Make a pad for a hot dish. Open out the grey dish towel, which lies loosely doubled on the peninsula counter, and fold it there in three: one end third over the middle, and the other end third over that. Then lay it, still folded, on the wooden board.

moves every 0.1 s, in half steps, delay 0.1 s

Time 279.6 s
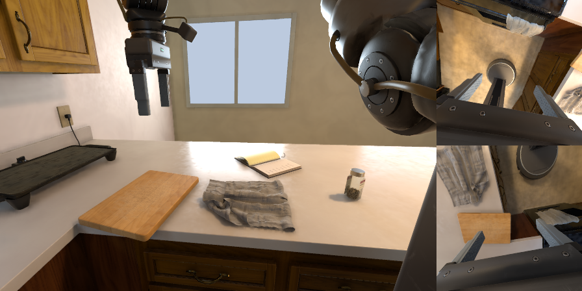C518 R466518362500600500492500400109e528437367 L449511253500600500509500600110e489424197

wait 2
R499500499499498501500
R497500495496496502500
R494502492493494505500
R494504489489492506500
R492504485486490509500
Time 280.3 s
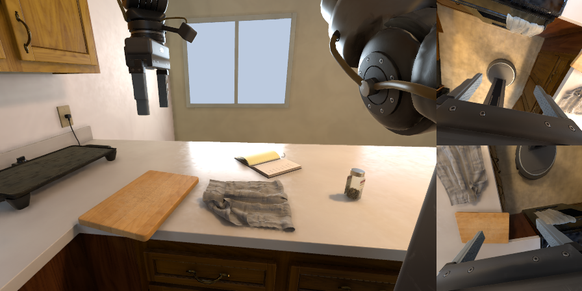C518 R465518362499600498494498400109e529438367 L449511253500600500509500600110e489424197

R489502482482488511500
R486500479479484514500
R485500475477480517500
R483498471476478521500
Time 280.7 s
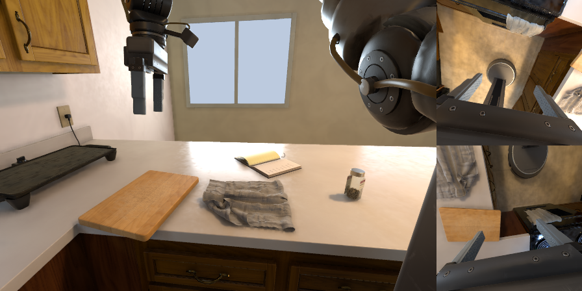C518 R463518359493599488501488401109e532442372 L449511253500600500509500600110e489424197

R481496467473478524500
R478490464470476527500e532548537
R478484462469472531500
R478476459468470536500
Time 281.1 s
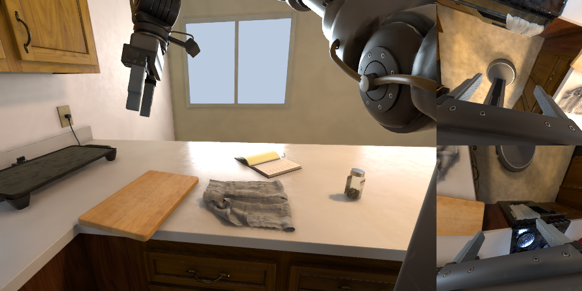C518 R459518353480593468521472406109e538451379 L449511253500600500509500600110e489424197

R478470456467468540500
R478462456467468546500
R479456457466466550500
R484446458466466556500
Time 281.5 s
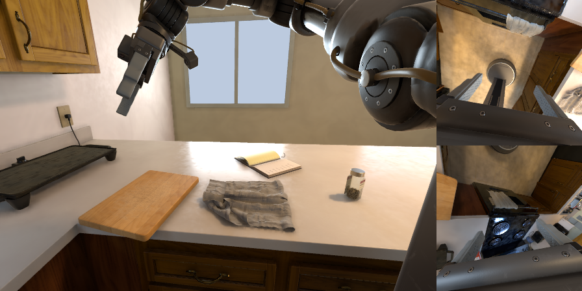C518 R455512345467576444548463421109e544464386 L449511253500600500509500600110e489424197

R489436461465466560500
R494428465465468566500
R501422469467470570500
R509414475466472577500
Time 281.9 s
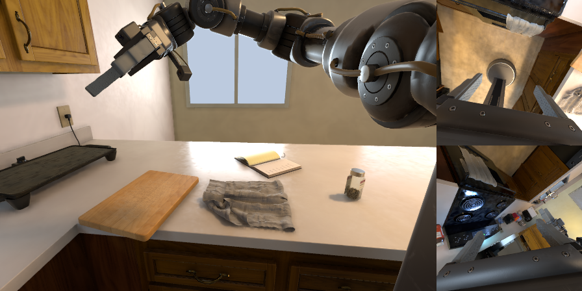C518 R452501337458546422577473442109e548483392 L449511253500600500509500600110e489424197

R516410482465476581500
R526408492464478586500e493632496
R535408500464482588500
R546410509464488594500
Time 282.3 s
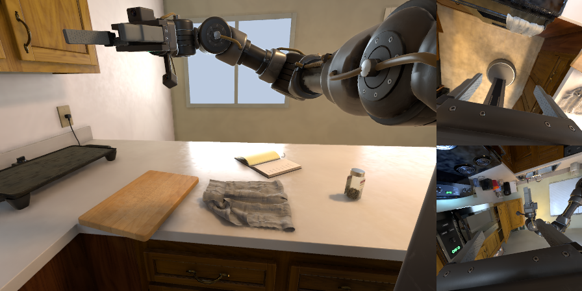C518 R455483334459505409591510459109e549506393 L449511253500600500509500600110e489424197

R553416518461494597500
R564424528460498598500
R573436536459504600500
R579450541456510600500
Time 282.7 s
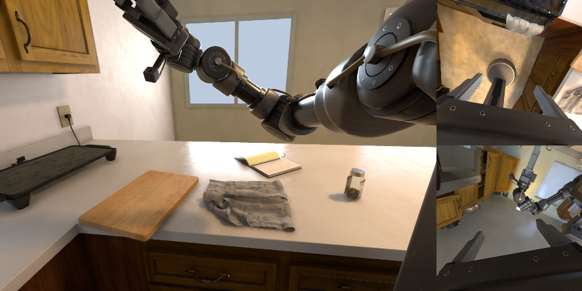C518 R465467337476461411572554456109e542532387 L449511253500600500509500600110e488424197

R582464547450514600500e432616423
R582478549446520599500e423608412
R581498551443524597500
R578514551438528593500 L500500497
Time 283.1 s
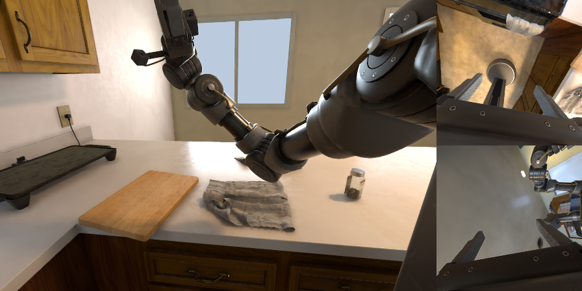C518 R481459345506430429522571433109e530554374 L449511253500600500509500600110e489424197

R572530546434532589500
R564544539431536583500
R557558532426538579500
R547568523420538574500e406530362
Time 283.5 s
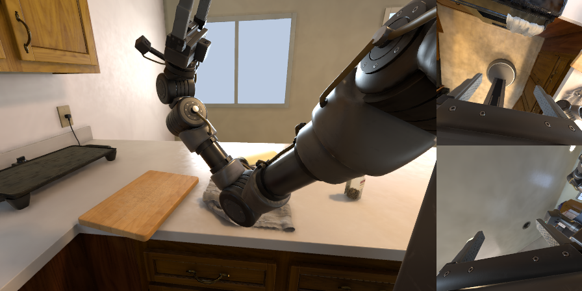C518 R495464354540420456470534411109e513569352 L449511253500600500509500600110e489424197

R538574518413538567500
R531576522401540559500
R534578560374542553500
R542584624348534541500
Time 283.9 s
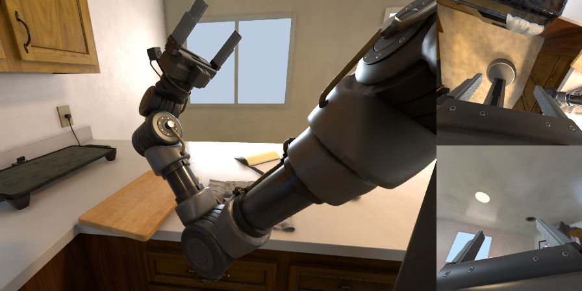C518 R503478359568428485446465424109e495573326 L449511253500600500509500600110e489424197

R549594676347514529500
R551610694364496523500e429430474
R547624684388482523500e443434500
R540640665401474527500e453438514
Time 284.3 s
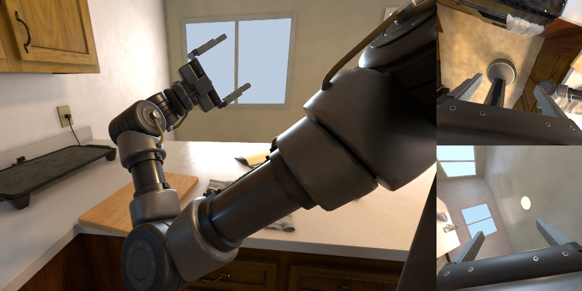C518 R512495386583455532453412497109e478562311 L448511252500600500509500600110e489424197

R527652640410470532500e460442523
R516666617416466537500e463438529
R503676592422466545500e465432533
R492682571431470556500e465420542
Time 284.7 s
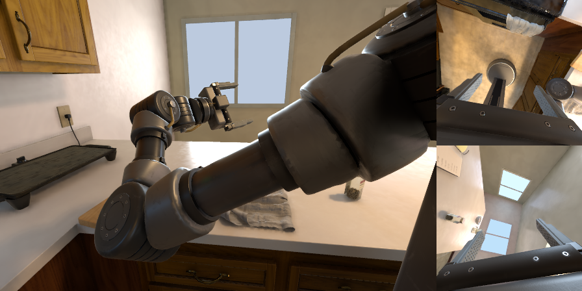C518 R519524414580502561467417545109e470551315 L449511253500600500509500600110e489424197

R488670549443480564500e466410553
R485650529457494569500e471400560
R489622512468510568500e480396568
R491596498478524563500e488394570
